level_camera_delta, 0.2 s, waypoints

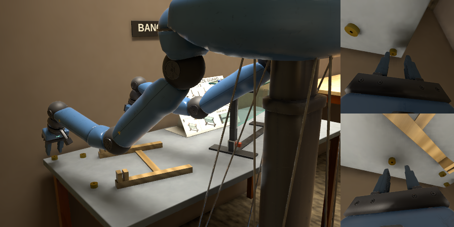R -205 441 1431, -24 97 9, -34 0 -94, 40. L -509 473 1231, -32 87 38, -77 0 -64, 39. Base. Camera 532, -1 25 97, 100 2 0

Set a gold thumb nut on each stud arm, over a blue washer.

R501499500500500500500 L501499500500500500500 B513507494
